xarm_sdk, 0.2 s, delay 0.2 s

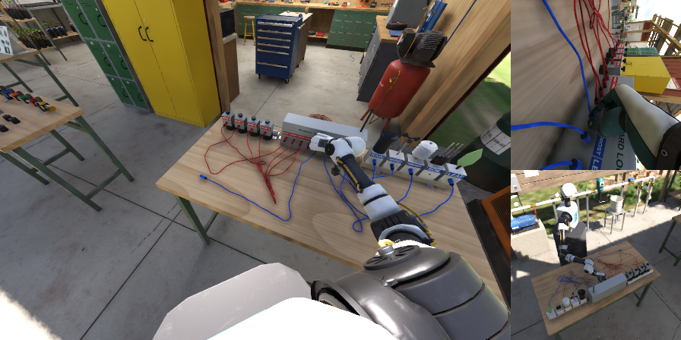R 552 -551 67, 52 -50 -69, 70 71 0, 1, tips 16 36 125, 16 59 126, 7 45 62, -10 43 56, -22 42 50. Base. Head -22 48. Camera 70 -35 635, 61 -25 -75, -37 -93 0
arm.set_servo_cartesian([551.7, -551.4, 66.8, 179.8, 46.2, 135.4])
arm.set_gripper_position(12)
arm.move_thumb(15.5, 35.6, 124.5)
arm.move_index(15.6, 59.0, 126.0)
arm.move_middle(6.7, 45.0, 62.4)
arm.move_ring(-10.1, 43.0, 55.9)
arm.move_little(-22.0, 42.3, 50.5)
base.move(0.0, 0.0, 0.0)
head.move(-21.9, 48.0)

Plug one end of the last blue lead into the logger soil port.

arm.set_servo_cartesian([551.5, -551.7, 66.2, 179.9, 46.2, 135.4])
arm.set_gripper_position(96)
arm.move_thumb(14.9, 27.9, 124.7)
arm.move_index(14.6, 65.7, 125.2)
arm.move_middle(6.8, 44.0, 67.5)
arm.move_ring(-10.1, 41.0, 58.9)
arm.move_little(-22.0, 40.3, 53.5)
